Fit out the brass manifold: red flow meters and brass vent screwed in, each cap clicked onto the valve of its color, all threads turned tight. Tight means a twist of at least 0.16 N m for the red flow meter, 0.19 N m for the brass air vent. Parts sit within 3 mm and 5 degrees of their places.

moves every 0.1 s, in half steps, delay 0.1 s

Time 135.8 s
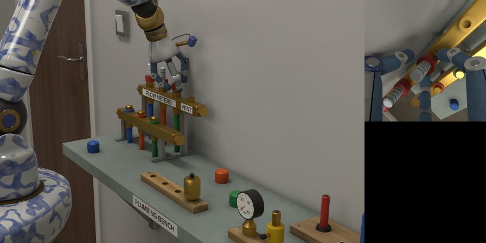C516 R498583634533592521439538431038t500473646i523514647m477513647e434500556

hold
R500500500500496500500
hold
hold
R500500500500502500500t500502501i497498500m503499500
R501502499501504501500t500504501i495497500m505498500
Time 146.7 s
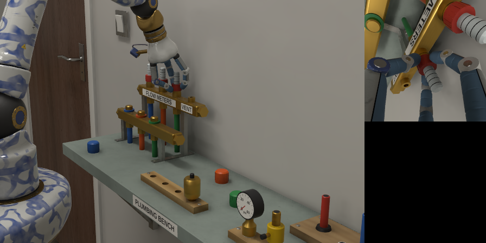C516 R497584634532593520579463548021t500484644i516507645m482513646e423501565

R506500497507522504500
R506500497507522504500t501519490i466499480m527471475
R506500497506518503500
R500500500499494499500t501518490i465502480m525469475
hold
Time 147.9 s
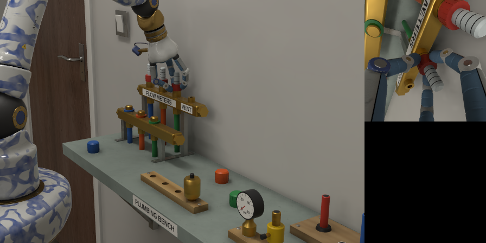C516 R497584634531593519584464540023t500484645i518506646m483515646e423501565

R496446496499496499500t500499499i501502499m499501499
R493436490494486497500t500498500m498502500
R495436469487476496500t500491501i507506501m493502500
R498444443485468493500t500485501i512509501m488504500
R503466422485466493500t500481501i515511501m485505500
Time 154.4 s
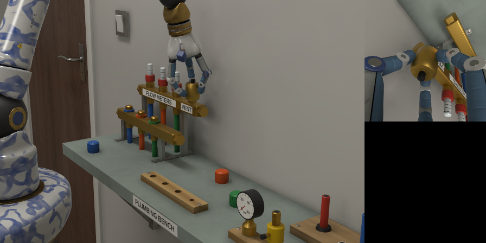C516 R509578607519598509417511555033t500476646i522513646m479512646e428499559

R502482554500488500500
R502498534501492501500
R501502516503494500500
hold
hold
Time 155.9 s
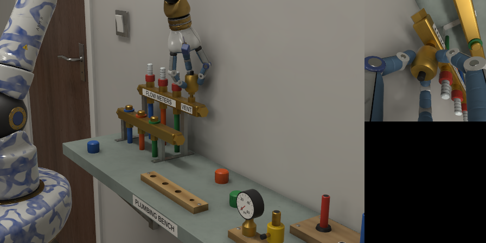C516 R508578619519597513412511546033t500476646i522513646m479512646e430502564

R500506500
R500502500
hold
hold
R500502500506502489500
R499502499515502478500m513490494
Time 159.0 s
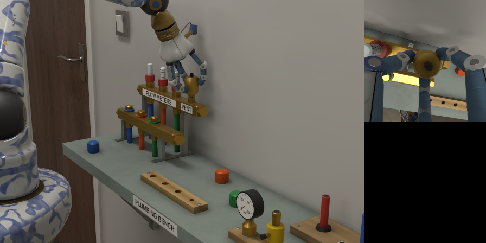C516 R507578618537590524533511406035t500475646i524511647m478511644e407507579

hold
R504502501t500509497i483497494m512495497
R504498501500496497500t500503499i494499498m504498499
R504498501496484493500t500499500i501500500m500501500
R504500501490468490500t500499500i501501500m499501500
R503500500478440483500t500498500i502501500
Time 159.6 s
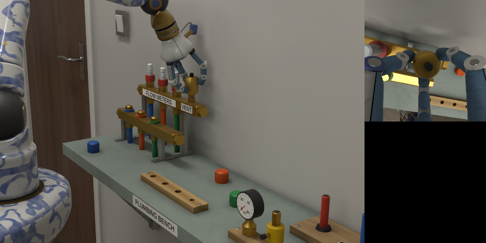C516 R508578618538590524538508408036t500474647i524512647m477510645e408507579

R501498501465414475500t500498500i502501500m499502500
R500498500461402471500t500494500i504502500m497504501
R500498500460400470500i503503500m495506501
R500498500458400471500e515486472
R500498500458400471500m498502501
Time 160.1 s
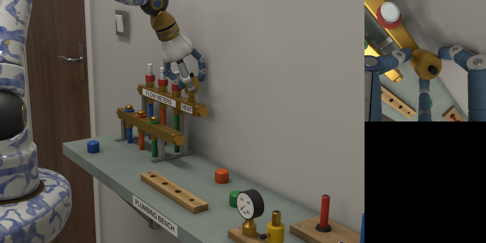C516 R508578618538589525588474460047t500468647i528514647m473514645e412502571

R499500501458400471500m500500501
R500500500458400471500
R500498500458402471500i500501500
R500498500458402471500
R500500500458402471500
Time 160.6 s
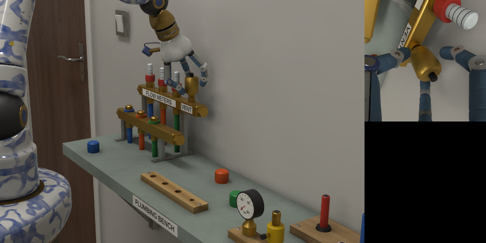C516 R508578618538589525570455555050t500467647i529516647m471516647e416499564

R499500501458400471500
R500498500458400471500
R500498500458402471500
R500500500458402471500e506498492
R500500500457402470500m499501500
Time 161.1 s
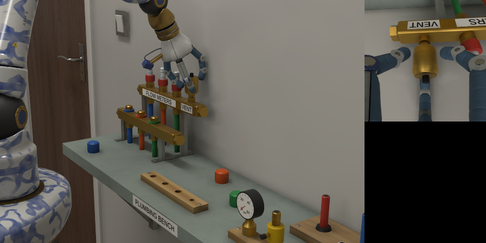C516 R508578618538589525485479597050t500467647i529517647m472516647e420497558

R500498500458402471500
R500498500458402471500
R500500500458400471500
R500500500457400470500
R499500499457402470500
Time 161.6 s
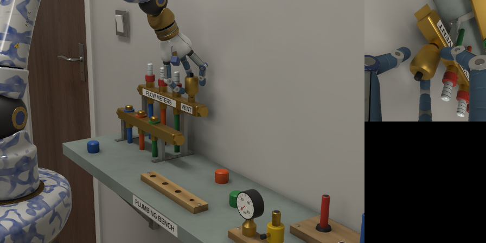C516 R508578619538589525414524545050t500467647i529517647m471517647e422497555

R499500499459408472500
R500498500475442483500
R500498500492478494500
hold
R500500500
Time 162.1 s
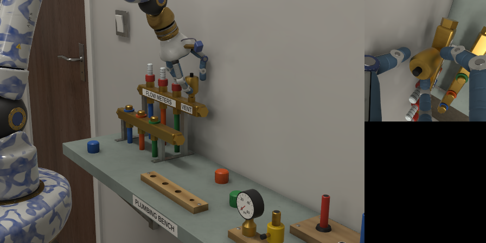C516 R508578618538589525413544479051t500467647i529517647m471517647e423496553

Rt500504500i497498500m503499500
R500502500501502501500t500506500i495497500m504498500
R500504500501504501500t500506500i495497500m504498500
R500504500501504501500t500506500i495497500m504497500
R500502500501506501500t500500499i499499500m504497500
R500500500503510503500m504497500
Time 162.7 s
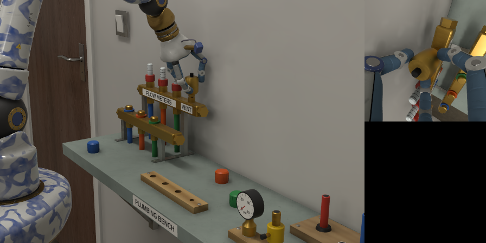C516 R508579618538589525412543481040t500473647i524514647m476514647e424496554

R499500501507516504500m504498500
R499500501513526507500t500501500i497499499m501500500
R500500500518540513500t500507498i490496496m506497497
R501500499527564519500t500512496i484492493m511493494
R500500500536584523500t500514495i481491492m515489492
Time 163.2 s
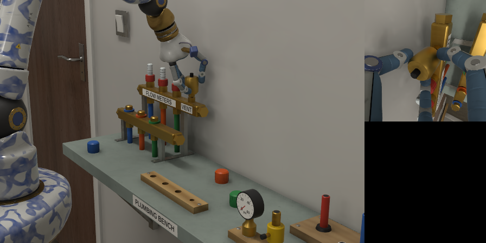C516 R508579618538589525408538503038t500472646i525513647m479513647e423497554

R500498500541594528500e487502515
R501498501542596529500t500511496i481494493m515488492
R500498503542598529500t500508497i484497494m513488492
R501498501543598528500t500509497i481497494m514486492
R501498501543598528500t500510496i481498493m515486491
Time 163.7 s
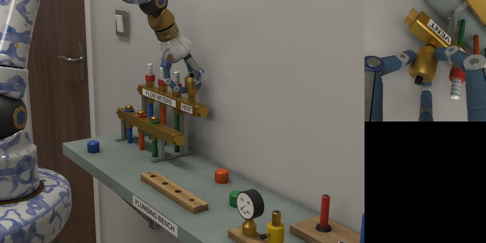C516 R508579618538589524440504580034t500475645i524509646m479515647e421497558

R501498499542596526500t500509497i483499495m513486492
R501498499542596526500t500510497i483497494m515484490
R501500501543598528500t500509497e486504517
R501500501543598528500m515483490
R501502501545596526500m515482490
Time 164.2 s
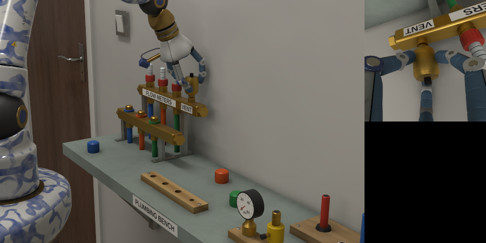C516 R508579618538590523527465590034t500476645i520513646m478516648e418498562

R503504500545596526500
R503504500543598528500e484508524
R503506500543598528500
R503504500542598526500t500509498i483493492
R503504500542596526500
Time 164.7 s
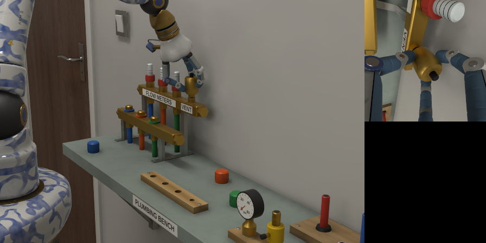C516 R508578618537590524591460507034t500475645i522514647m480513646e413501569

R500506500543596528500
R500504500543598528500e480518531
R499504501543598528500t500512495i481494491m511488494
R499506504542598526500
R500506503539590526500m511488495
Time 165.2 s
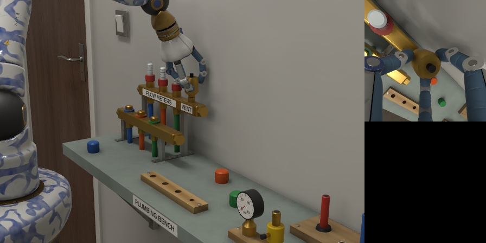C516 R508578618538589524570490429034t500473647i522512647m480511644e410504575

R501506504527556516500i483492491m512490495
R503506506511522506500
Ri485491492
hold
Rt500510497i489493495m509492497
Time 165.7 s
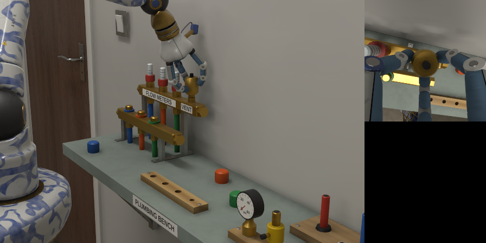C516 R508578618537590523532511406034t500473646i521513646m479510644e407507580

R503504506t500503499i496498499m503497499
R503502506500494497500t500499500i500501500m499500500
R503502506496482493500t500499500i501501500m499501500
R503504503489466488500t500498500i502500500m499501500
R501504501475438483500t500497500i502500500m499501500
R501502501465414475500t500496500i505501500m498503501e516482473
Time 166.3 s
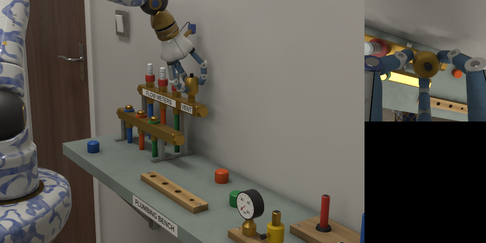C516 R508578618538589524549503413039t500472647i523516647m476511644e409505577

R500500500459402472500t500496500i506501500m496505502
R499500499458400471500m495506502
R501500499458400471500m497503502
R500500500458400471500m499501501
R500498500458400471500
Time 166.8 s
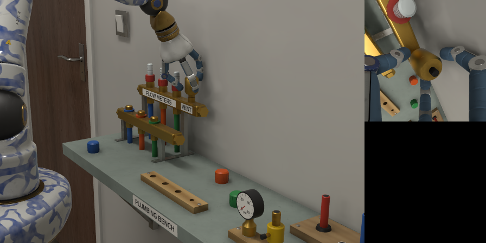C516 R508578618538589524592467479050t500467647i528517647m471517646e412501570

R500498500458400471500
R500500500458402471500
R499500501458402471500e512494483
R500498500458400471500
R500498500458400471500
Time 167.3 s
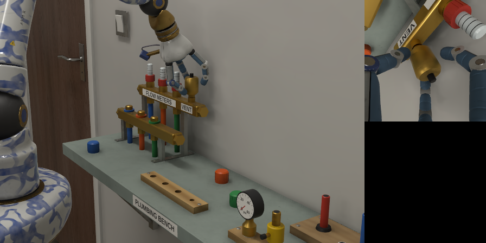C516 R508579618538589524557456570051t500467647i529517647m471517647e417498563

R499500499458402471500
R499500499458402471500
R500498500458400471500
R501498501458402471500
R500498500457402470500
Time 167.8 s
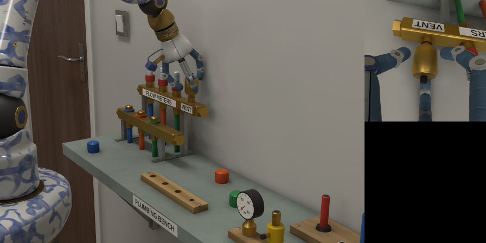C516 R508578618538589525467488593050t500467647i529517647m471517647e420497558

R500500500457400470500
R500500500457400472500
R500500500457402472500
R500500500458402471500
R500500500462408472500
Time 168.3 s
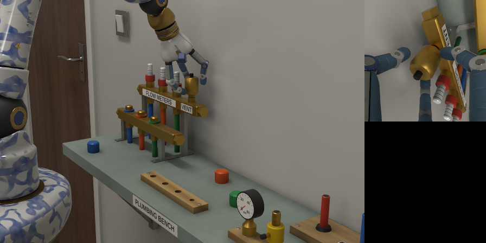C516 R508578618538589524409531527050t500467647i529517647m471517647e423496555

R500498500475440483500
hold
hold
hold
R500502500t500505500i495497500m505497500
R500504500501504501500
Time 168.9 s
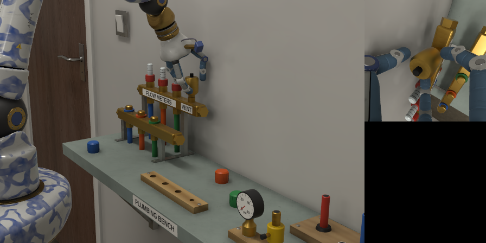C516 R508578618538589525412543479050t500467647i529517647m471517647e424496553

R500504500t500505500i495497500m505497500e494502506
R500502500503506500500t500505500i495497500m505497500e494500506
R500500500506510503500t500503500i499500500m505497500e496500501
R500500500508516506500t500500499m505497500
R500500500511526509500t500504498i495497498m503498498
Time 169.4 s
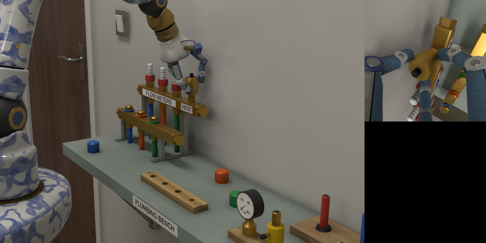C516 R508579618538589525410542486038t500473647i525514647m478513647e423497554

R500500500517540512500t500509497i488494496m508494496
R500500500527564519500t500512496i485492494m511492494
R500500500535584525500
R500500500541594528500t500509497i486494495
R500500500543598528500i486496495m511490494
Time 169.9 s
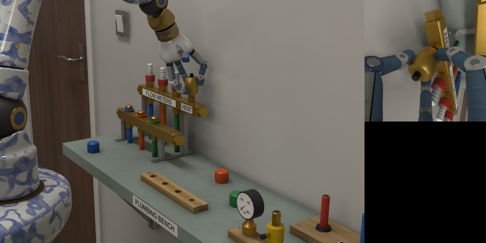C516 R508579618538589524411528535035t500475646i524511646m479514647e422497556

R501500501543598528500t500510497i484497495m513489493
R501500501542598529500t500508497i485499495e487502518
R501498501542596529500t500509497i483498495m514486492
R501498501542596526500t500508498i485500496m512486492
R500498500542596526500t500509497i485498495m513485491
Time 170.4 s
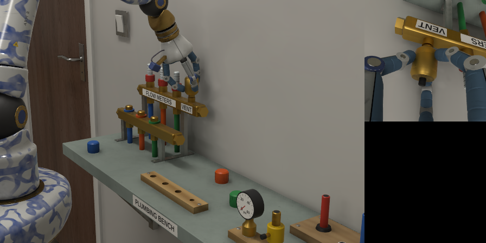C516 R508579618538590524481482597034t500476646i522511646m479515648e419498560

R500498500543596528500t500511496i484496494m515484490
R501500501543598528500i485494494m516483490
R501502501543598528500e484508521
R501504501545598526500i486492493m516482489
R501504501545596526500
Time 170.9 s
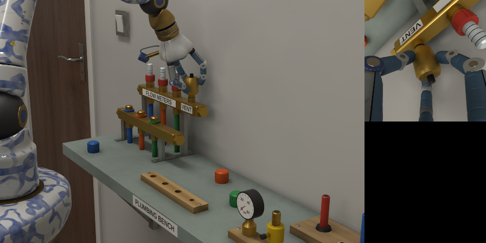C516 R508579618537590523559458568034t500476645i520514647m479515647e417499564

R503506500542596526500
R501506501543598528500i483492492m514483491
R501504501543598528500e481514529
R501504501543596528500
R501504501542598526500
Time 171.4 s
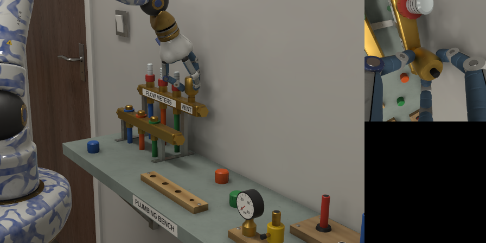C516 R508579618537590524590471469034t500474646i523513647m481512645e411503572

R501504501542598526500t500513495i480494491m511486494
R500504503543596528500t500514495i480495491
R500506503542590526500
R501506504527558516500
R501506504511522506500i484493492
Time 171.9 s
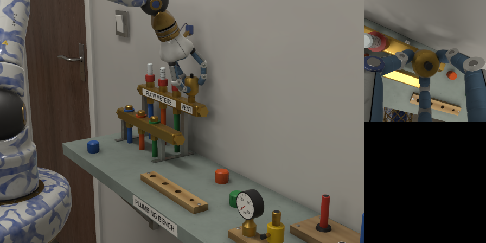C516 R508578618538589524542507410034t500473647i521513646m479510644e408506578

hold
Rt500515494i485492493m513488495
Rt500511495i489494495m510491496
R503504506501498499500t500504499i496498499m503497499
R503502506500494497500t500499500i500501500m499500500
R501502504494482494500t500498500i501500500m499500500
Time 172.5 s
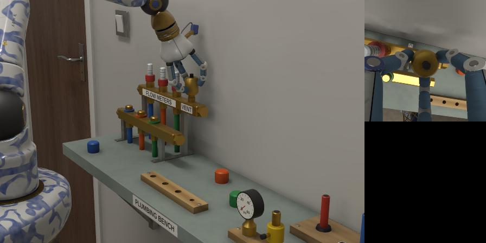C516 R508578618538590524533511406035t500473647i521514646m479511644e408507579

R501504504487466490500t500498500i502500500m499501500e503494492
R501504501476438481500t500497500i502500500m499501500
R501502501465414475500t500495500i505502500m496504501
R501500499459402472500i506501500m495505502
R500500500458398471500m495505502
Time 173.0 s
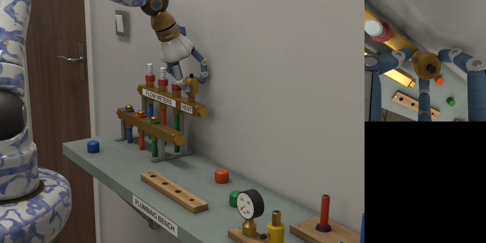C516 R508579618538589524580482443047t500467647i526517647m473514645e411503573

R500500500458400471500m498502501
R500498500458400471500m500501500e515488475
R500498500458402471500m501500500
R500500500458402471500
R500500500458400471500
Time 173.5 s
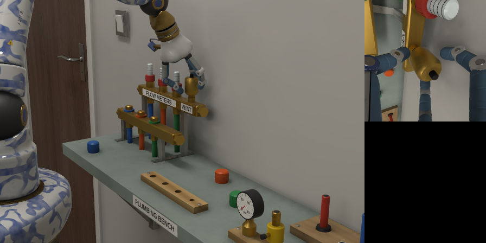C516 R508579618538589524585456528051t500466647i529517647m471517646e414500567

R500498500458400471500
R499498499458402471500
R499498499458402471500
R499500501458402471500
R500500500458402471500
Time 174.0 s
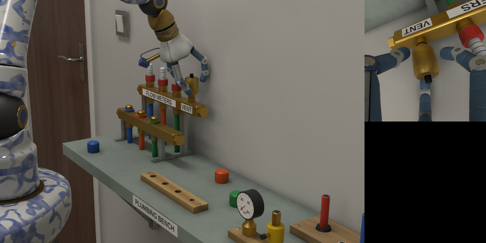C516 R508579618539589525504472596051t500466647i529517647m472516646e419497560

R500500500458402471500
R500498500457400472500
R500498500457400472500
R500498500458402471500e504498493
R500500500458402471500
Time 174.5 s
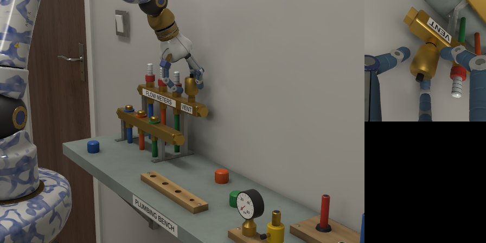C516 R508579618538589525429512569050t500466647i529517647m472516646e421497557

R500500500458402471500
R501500499458402471500
R500500500461408474500
R500500500475442483500
R500498500490478493500
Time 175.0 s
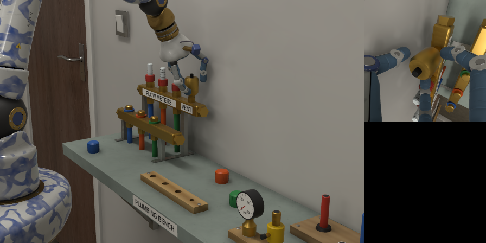C516 R508579618538589525411542484050t500466647i529517647m472516646e423496554

hold
hold
R500502500501502501500t500504499i498498500m502499500
R500504500t500506499i496497500m504498500
R500504500501504501500t500506500i496497500
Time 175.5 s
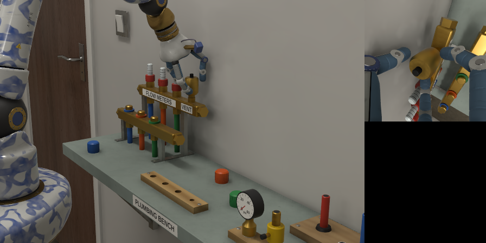C516 R508579618538589525412543480046t500470646i527515647m473515646e424496554

R500502500504506501500t500505500i495498500m504498500
R500500500506510503500t500499500i495498500m504498500
R499500499507516504500i499500500m504498500
R500500500511526509500i500501500m504498501
R500500500517540512500m501499500
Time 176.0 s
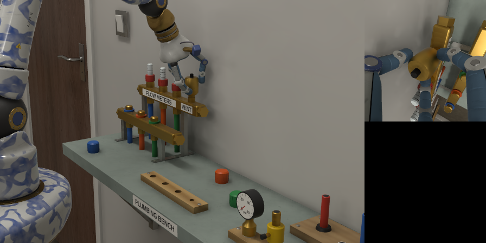C516 R508579618538589525409540494040t500470647i525514647m478513647e423496554

R501500501527564519500t500505499i493496498m504497498
R500500500535584525500t500510497i487493495m510493495
R500500500541594528500t500514495i481490492m515490492
R501500501542596529500i481492492m515489492e487502515
R501498501542598529500t500510496m515488491
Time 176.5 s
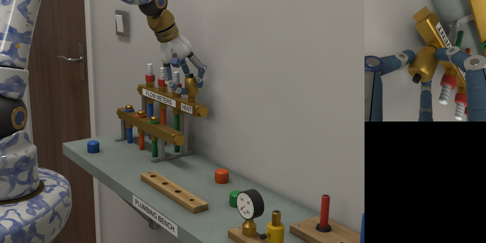C516 R508580618538589525422517560035t500475645i524510646m480514647e422497556

R501498501542598526500t500509497i481496493m516487491
R500498500542598526500i481497493m514486491
R500498500543596528500i481498493
R501498499543596528500
R501498499543598528500
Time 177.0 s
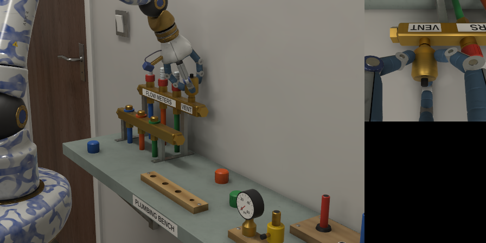C516 R508580618538589524499475597034t500475645i521511646m480516647e419498560

R500500500543598528500i485496494m514483490e484506518
R501502501545596526500
R503502500545596526500
R503504500543596528500
R503504500542598526500i485493493m513483491e481510527
